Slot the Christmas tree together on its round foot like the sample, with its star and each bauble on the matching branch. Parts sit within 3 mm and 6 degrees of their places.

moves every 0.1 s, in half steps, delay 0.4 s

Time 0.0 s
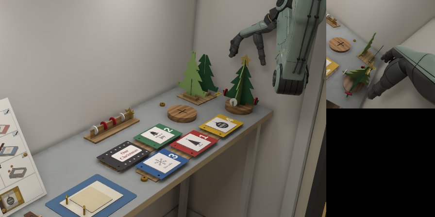C526 R594665702500600500418500558115t519487648i527625649m505626650r484626645e614652615

hold
R496486500
R488462499
R476444497500502500500
R464434496500506500500
R462446492500514500500
R467468488500524500500
R473486486500530500500
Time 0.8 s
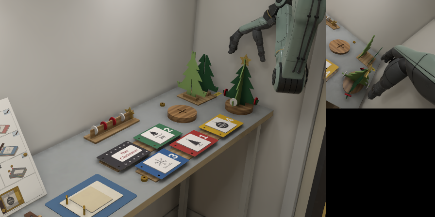C526 R592658702500600500419500558115t519487648i527625649m505626650r484626645e613651618

R477490487500532502500
R479492487500532502500
R479496489500532500500
R479498489500532500500
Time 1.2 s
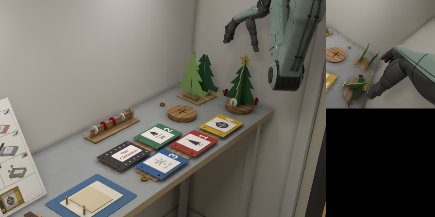C526 R585650700500600500427500569115t519487648i527625649m505626650r484626645e611650620

R479496487500532500500
R481498487500530500500
R483498489500528500500
R486498491500524500500
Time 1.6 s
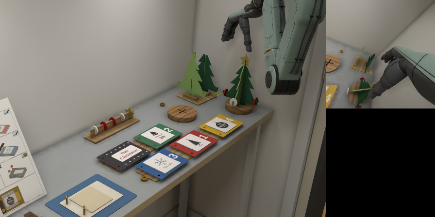C526 R579649697500600500449500586115t519487648i527625649m505626650r484626645e607652613

R488498491500520500500
R492500494500512500500
R496500498500504500500
hold
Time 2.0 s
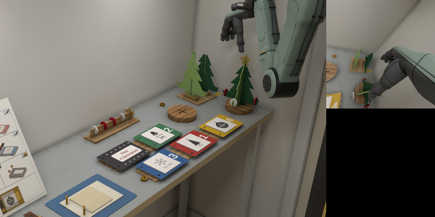C526 R576648695500600500467500594115t519487648i527625649m505626650r484626645e605653610

hold
hold
B500500502
B500500507
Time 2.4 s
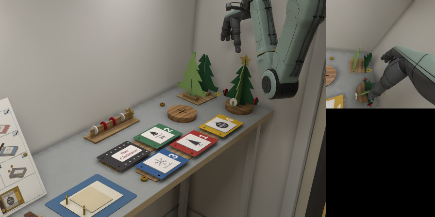C526 R575648694500600500475500597115t519487648i527625649m505626650r484626645e604653609

B500500514
B500500521
B500500528
B500500534
R498500498 B500500540
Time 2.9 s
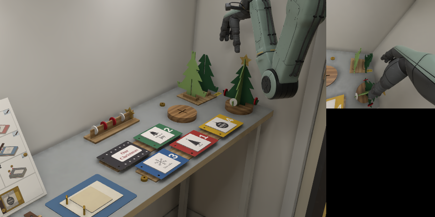C526 R572648693500600500473500596115t519487648i527625649m505626650r484626645e604653608

B500500545
B500500551
B500500555
B500500558
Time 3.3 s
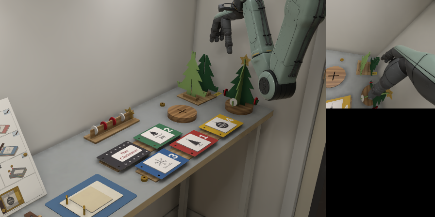C526 R561648686500600500463500593115t519487648i527625649m505626650r484626645e601653606

B500500561
B500500565
B500500567
B500500568
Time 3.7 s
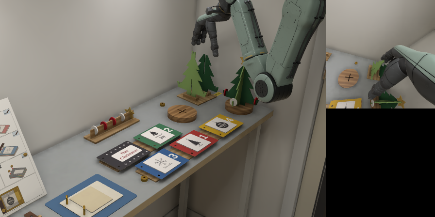C526 R544648674500600500448500586115t519487648i527625649m505626650r484626645e596653601

B500500568
B500500567
B500500566
B500500565
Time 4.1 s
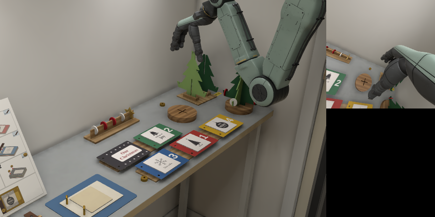C526 R526648655500600500432500573115t519487648i527625649m505626650r484626645e592653594

B500500563
B500500560
B500500556
B500500552
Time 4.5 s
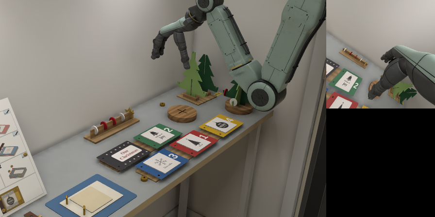C526 R513648636500600500420500560115t519487648i527625649m505626650r484626645e590653589

B500500547
B500500542
B500500536
B500500530
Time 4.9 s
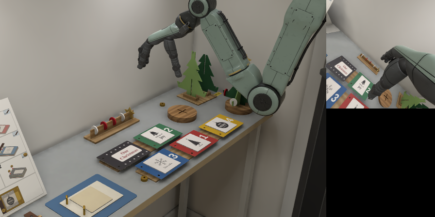C526 R505648614500600500411500545115t519487648i527625649m505626650r484626645e588653582

B500500523
R500500502 B500500516
B500500510
R500500502
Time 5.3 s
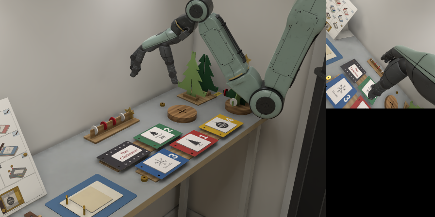C526 R501648598500600500405500532115t519487648i527625649m505626650r484626645e588653576

hold
hold
hold
hold
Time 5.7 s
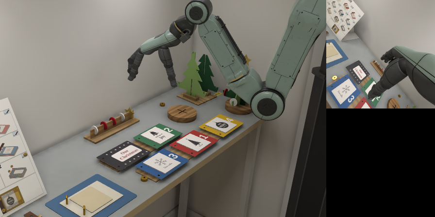C526 R500648594500600500404500529115t519487648i527625649m505626650r484626645e588653574

Ri501500500m501500500r500485501
Ri502500500m502500500r500454492
Ri503500500m502500500r502428461
Rm502500500r503440441
Rr503471449
hold
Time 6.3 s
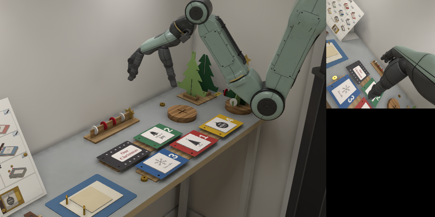C526 R500648594500600500404500529115t519487648i528625649m506626650r484617646e588653574

Rr500499491
Rt500501500i500498501m500499500r500500494
R505500512500506500500t500504501i500493501m500496500
R512500531500514500500t500507501i500490501m500492500
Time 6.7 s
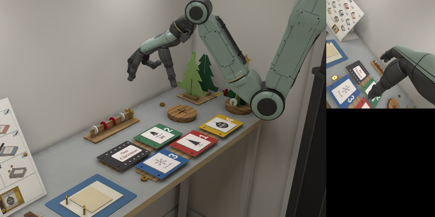C526 R500648594500600500404500529115t519487647i530625649m508626650r486548591e588653575

R521500551500524502500t500509501i500489500m500490500
R528500568502530502500t500510500i500490499m500489500
R532500576502534502500t500511500i500490500m500489500
R531500580502536500500t500511500i501490500m500489500
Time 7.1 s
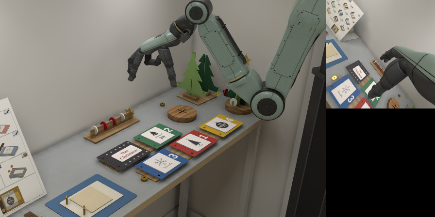C526 R501648596500600500405500532113t520489648i530620650m508623650r487548580e589653575

R533500582502536500500t500511500i501490500m500489500
R535500584502536500500t500511500i500489500m500489500
R535502586504536500500t500511500i500489500m500489500
R537502588504536500500t500510500i500489500m500489500
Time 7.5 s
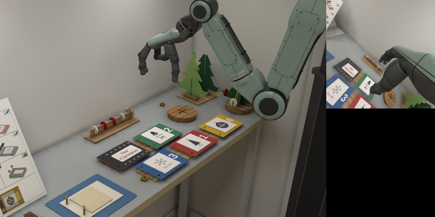C526 R506648609498600500414498550090t520501649i530608650m508611650r487548580e591654576

R539500592504538500500t500510500i500489500m500489500
R537500594504538500500t500509500i500489500m500489500
R537500594504536500500t500509500i500494500m500489500
R539500594504536500500t500510500i500494500m500495500
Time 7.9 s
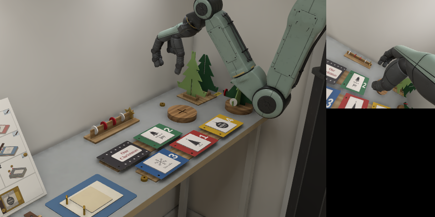C526 R515648630498600502433497574059t520516649i531593650m508596650r487548580e592653579

R537500590504536500500t500509500m500495500
R535500588504536500500t500504499i499495499m500497499
R535500586504536500500t500499500i500499500m500499500
R533500582504538500500t500501500m500499500
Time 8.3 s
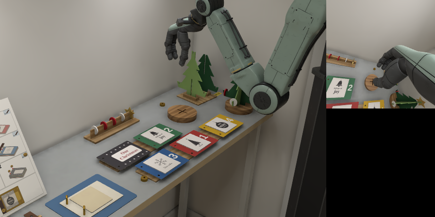C526 R523648650498600504456496590035t520527649i531581650m508582650r487548580e590652585

R531500580504538498500t500509498i500496499m500496499r500501498
R532500576504536498500t499500500i500500499m501500500r500500499
R530498576504536498500t500499500i500501500m501500500r500500501
R530498574504536498500t500497501m500501501r500500501
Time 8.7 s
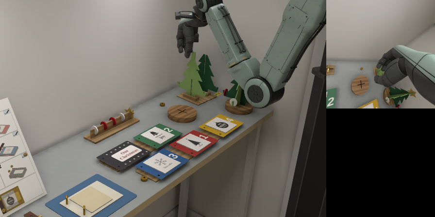C526 R531648669498600506482494598027t520532648i531577650m508579650r487548580e586650592

R528498572504536498500
R528500570504536498500
R526500568504536498500
R526502568502536500500
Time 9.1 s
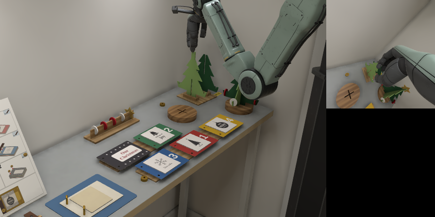C526 R537648684500600507506493600023t519535648i531577649m509578649r487548579e583648599

R526506568502536500500
R526512568504536498500
R522518561504532498500
R521526553502528498500
